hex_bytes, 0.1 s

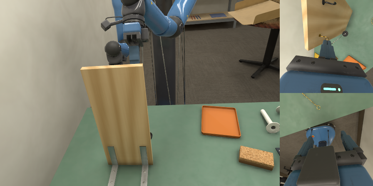R -164 560 924, 0 100 0, -98 0 21, 94. L -44 273 569, -5 82 -57, 7 57 82, 2. Camera 671, -6 55 84, 99 10 0

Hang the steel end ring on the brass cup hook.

8008008008008008000007E680F816800800800FFF
